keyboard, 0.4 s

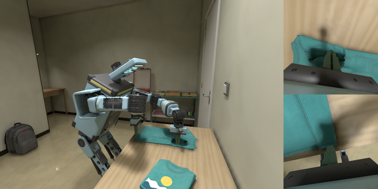R -54 503 966, 0 100 0, -31 0 -95, 0. L 250 538 875, -1 100 0, -95 0 31, 3. Base. Camera 1346, 0 20 98, 100 2 0

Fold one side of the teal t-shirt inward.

L> d8 r15 w9 k1 x3
